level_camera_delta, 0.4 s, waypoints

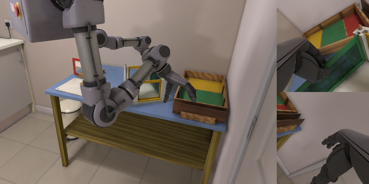R 192 448 804, 11 98 -17, 99 -11 3, 96, tips 15 -12 123, 26 105 124, 5 106 125, -16 106 122, -40 102 103. L 140 527 1300, 8 100 -1, -99 8 -8, 3, tips 15 -38 124, 21 -57 126, 5 -54 125, -11 -51 121, -29 -51 109. Base. Camera 673, 2 46 89, 100 -4 0

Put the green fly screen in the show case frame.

R500500500 L500501499500500500513t500507501i500495500m500493501r499490500l499493500 B500500500
